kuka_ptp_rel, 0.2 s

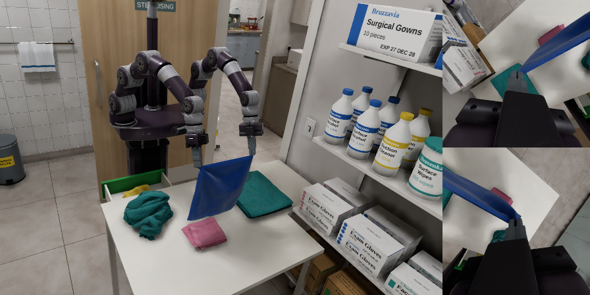R joints -18 27 16 74 -9 44 -21, 580 -48 1190, 34 0 -94, 66 -71 24, 4. L joints 3 21 21 77 2 41 -49, 581 210 1190, 34 0 -94, -67 -70 -24, 2. Torso joints 839. Base. Camera 1437 -533 1815, -72 49 -48, 51 85 10

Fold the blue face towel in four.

R: PTP_REL {A1 -0.41, A2 0.28, A3 -0.13, A4 -0.35, A5 -0.16, A6 0.26, A7 0.48}
R: GRIP(0.7)
L: PTP_REL {A1 -0.40, A2 -0.15, A3 0.09, A4 0.18, A5 -0.20, A6 -0.12, A7 0.53}
L: GRIP(0.1)
